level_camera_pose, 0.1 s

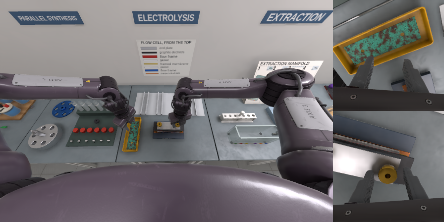R 69 600 288, 0 100 0, 95 0 32, 46. L -207 576 274, 0 100 0, 46 0 89, 46. Base. Head 0 57. Camera 1546, 0 84 54, 100 0 0
R517650322500600500595500532046 L448644319500600500546500589046 B500500500 E500500

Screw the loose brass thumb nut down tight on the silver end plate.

R517647322 E500499
